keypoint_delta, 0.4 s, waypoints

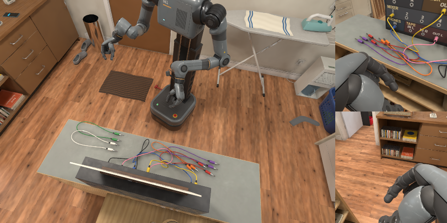R -344 825 910, -3 83 -55, -95 16 29, 11, tips 17 27 124, 25 65 125, 6 44 75, -13 40 67. L 56 909 621, -53 83 -21, -55 -14 83, 12, tips 17 -27 123, 25 -66 125, 6 -44 75, -13 -40 67. Base. Camera 1076, 4 85 52, 100 -5 0

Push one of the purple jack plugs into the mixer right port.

R501499499496501500504500498t500500500i500500500m500500499r500500500 L501500500t500501500i500500500m500500499r500500500 B500500568
